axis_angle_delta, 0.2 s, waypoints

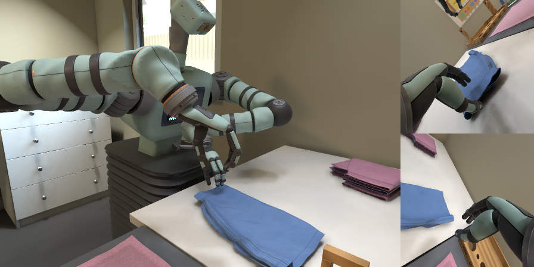R 516 -281 202, 8 4 -100, 86 50 9, 24, tips 13 21 104, 18 58 105, 3 58 105. L 342 -80 46, 32 -11 -94, -89 29 -34, 46, tips 13 -10 105, 18 -69 105, 4 -68 106. Base. Camera 800 -628 366, -66 71 -23, 73 69 1

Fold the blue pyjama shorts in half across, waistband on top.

right position: 0.1 0.0 0.0; rotation: 0.82 -0.57 0.09 0.4; gripper: 2.4; thumb: 0.0 -0.1 0.1; index: 0.0 0.0 0.0; middle: 0.0 0.0 0.0
left position: 0.0 0.0 -0.6; rotation: -0.96 0.19 -0.21 0.1; gripper: 4.6; thumb: 0.0 0.0 0.0; index: 0.0 0.0 0.0
